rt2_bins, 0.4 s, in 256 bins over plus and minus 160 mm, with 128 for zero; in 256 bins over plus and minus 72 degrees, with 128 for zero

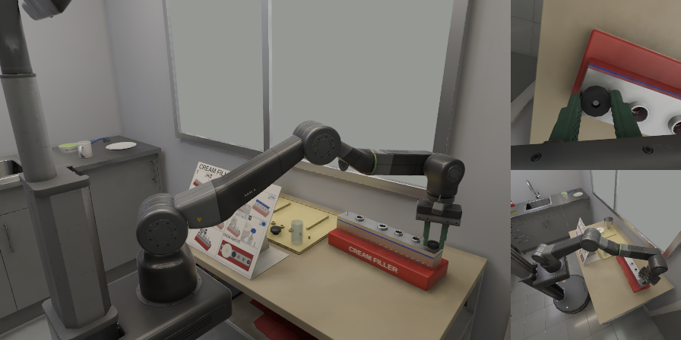R 692 -415 128, 0 0 -100, -37 93 0, 30. Base. Camera -298 -728 665, 65 70 -32, 73 -69 -2

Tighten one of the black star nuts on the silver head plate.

0 127 128 128 128 128 128 150 128 128 128
